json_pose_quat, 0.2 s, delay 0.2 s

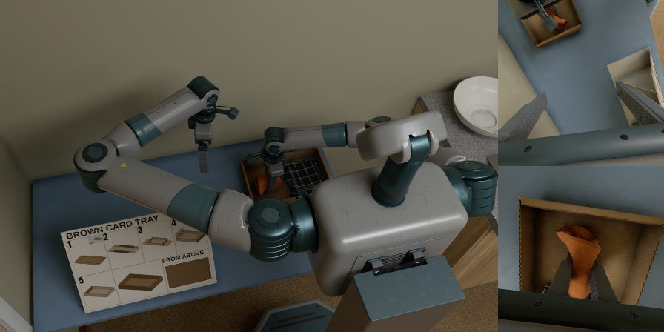R 546 70 23, 0 0 -100, 100 -1 0, 26. L 523 301 319, 0 0 -100, -97 26 0, 128. Base. Camera -386 438 1550, 55 -17 -82, -24 -97 4
{"right": {"position": [0.546, 0.070, 0.023], "rotation": [0.002, -0.709, -0.705, 0.002], "gripper": 0.026}, "left": {"position": [0.523, 0.301, 0.319], "rotation": [0.002, 0.610, -0.792, -0.001], "gripper": 0.128}, "base": [0.000, 0.000, 0.000]}

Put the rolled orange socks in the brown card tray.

{"right": {"position": [0.550, 0.071, 0.018], "rotation": [0.001, -0.709, -0.705, 0.000], "gripper": 0.025}}
